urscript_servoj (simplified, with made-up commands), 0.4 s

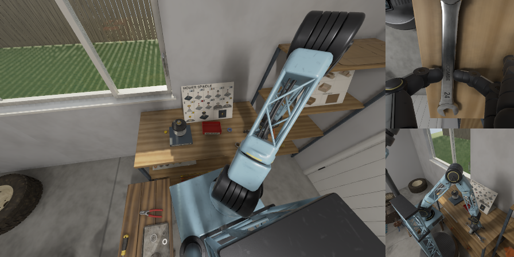R joints 51 37 -7 128 17 16 -61, 330 -419 14, 0 0 -100, 98 -22 0, 17, tips 0 -24 159, 30 107 171, 0 16 161, -30 105 172. Torso joints 532. Camera 10 178 855, 57 -20 -80, -33 -94 0
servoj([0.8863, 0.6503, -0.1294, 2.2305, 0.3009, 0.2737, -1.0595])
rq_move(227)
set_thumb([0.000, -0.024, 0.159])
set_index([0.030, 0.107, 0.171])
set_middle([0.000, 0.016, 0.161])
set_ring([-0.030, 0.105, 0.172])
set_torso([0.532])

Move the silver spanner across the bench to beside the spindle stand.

servoj([0.8688, 0.6358, -0.1474, 2.2282, 0.2928, 0.2973, -1.0485])
rq_move(252)
set_thumb([0.000, -0.014, 0.153])
set_index([0.030, 0.102, 0.173])
set_middle([0.000, 0.000, 0.152])
set_ring([-0.030, 0.100, 0.174])
